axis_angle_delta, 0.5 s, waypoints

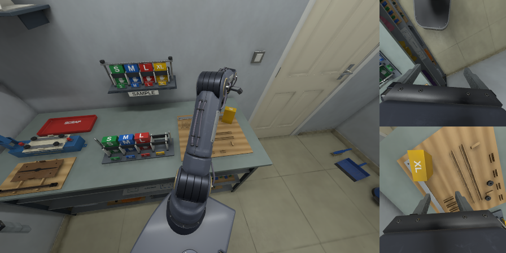R 116 -746 183, 0 0 -100, -17 99 0, 62. L 409 175 302, 0 0 -100, 0 100 0, 110. Base. Head -63 49. Camera 7 -71 737, 29 -59 -75, -89 -45 0

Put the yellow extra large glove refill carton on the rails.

right position: -6.1 -7.1 -1.3; rotation: -0.09 -0.05 -0.99 4.4
left position: 0.0 0.0 0.0
base: 0.0 0.0 0.0
head: 0.1 0.0
